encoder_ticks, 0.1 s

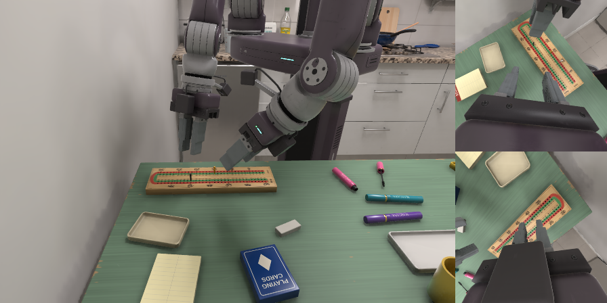R joints -35 57 6 85 -12 19 28, 496 96 106, 24 9 -97, 31 -95 -1, 22. L joints 24 43 26 91 63 44 18, 468 219 124, 20 -59 -78, -98 -17 -13, 50. Torso joints 779. Camera 791 552 386, -59 -66 -47, -75 66 2
1652,2691,2113,3017,1911,2259,2362,22,2321,2538,2343,3082,2762,2551,2248,50,779

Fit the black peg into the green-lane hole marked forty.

1651,2684,2112,3022,1914,2266,2359,22,2320,2538,2343,3082,2762,2550,2248,50,779
